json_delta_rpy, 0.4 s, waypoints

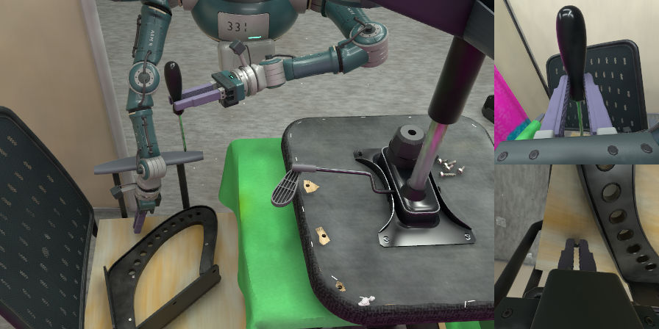R 368 -286 486, 11 -29 -95, 94 35 0, 7. L 399 -128 964, 50 -86 1, -85 -50 -18, 21. Camera 1210 28 1623, -70 -1 -72, -3 100 2

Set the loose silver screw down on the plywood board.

{"right": {"position": {"x": -0.7, "y": 0.8, "z": -4.5}, "rotation": {"roll": 0.1, "pitch": 0.0, "yaw": 0.0}, "grip": 0.00}, "left": {"position": {"x": 0.1, "y": 0.0, "z": 0.1}, "rotation": {"roll": -0.1, "pitch": 0.0, "yaw": 0.0}, "grip": 0.00}}
